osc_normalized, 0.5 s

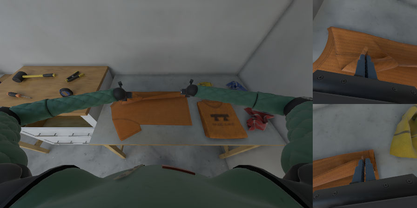R 793 -258 852, 62 0 -78, 0 -100 0, 5. L 719 239 893, 62 0 -78, 0 -100 0, 3. Base. Head 0 53. Camera 137 0 1555, 60 0 -80, 0 -100 0

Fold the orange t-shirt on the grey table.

[0.194, -0.001, 0.144, 0.002, 0.009, 0.000, 0.87, 0.395, -0.009, 0.354, -0.001, 0.008, 0.001, 0.98, 0.000, 0.000, 0.000, 0.000, 0.000]
